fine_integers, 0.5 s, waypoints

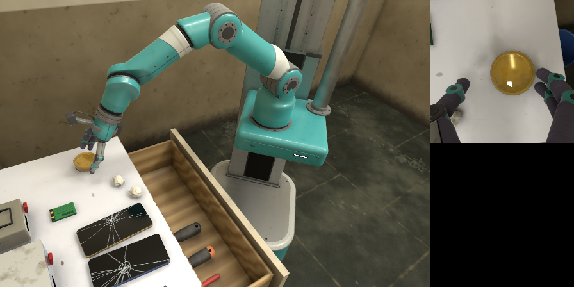R 440 -447 779, 30 -37 -88, -78 -63 0, 78, tips 0 -46 122, 10 46 123, -10 46 123. Camera 931 -46 1350, -74 -12 -66, -23 97 8
43967,-44710,77854,25756,-12269,6607,7781,0,-4643,12224,967,4577,12325,-967,4578,12325

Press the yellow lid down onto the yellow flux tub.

47655,-44324,78353,26286,-12558,5659,7790,0,-4706,12214,967,4546,12274,-967,4546,12274
